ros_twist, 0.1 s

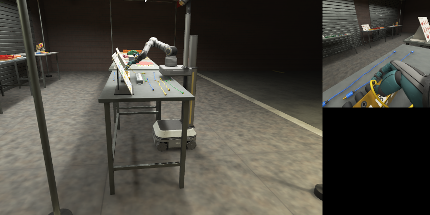R 542 63 929, 62 40 -67, 46 -88 -10, 0, tips 4 32 103, 15 48 105, 6 37 52. Base. Camera 528 2264 1203, -15 -94 -31, -99 15 2

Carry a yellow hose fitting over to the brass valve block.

twist: {linear: {x: 0.000, y: 0.000, z: 0.000}, angular: {x: 0.00, y: 0.00, z: 0.00}}
gripper: {position: 0.000}
thumb: {thumb_x: -0.004, thumb_y: -0.039, thumb_z: 0.019}
index: {index_x: -0.006, index_y: 0.038, index_z: 0.019}
middle: {middle_x: 0.000, middle_y: 0.000, middle_z: 0.000}
cmd_vel: {linear: {x: 0.000, y: 0.000}, angular: {z: 0.00}}
